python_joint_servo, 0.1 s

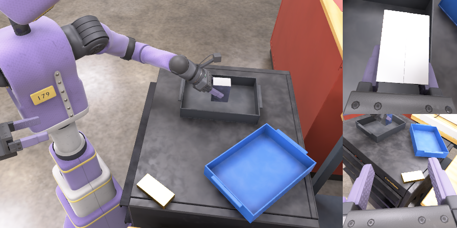R joints 27 30 13 131 -68 86 -38, 263 -84 331, 11 98 -18, 96 -5 29, 68. L joints -30 38 40 113 16 -56 -139, 260 500 100, 56 60 -58, 73 -69 0, 40. Torso joints 529. Camera 773 -110 856, -52 40 -75, 61 79 0
right.servo_j([0.473, 0.531, 0.229, 2.294, -1.191, 1.506, -0.658])
right.gripper.move(0.068)
left.servo_j([-0.530, 0.659, 0.691, 1.968, 0.273, -0.974, -2.434])
left.gripper.move(0.040)
torso.move(0.529)

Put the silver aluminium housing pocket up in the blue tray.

right.servo_j([0.477, 0.532, 0.227, 2.294, -1.191, 1.505, -0.655])
left.servo_j([-0.380, 0.666, 0.570, 2.065, 0.159, -1.174, -2.360])
left.gripper.move(0.028)
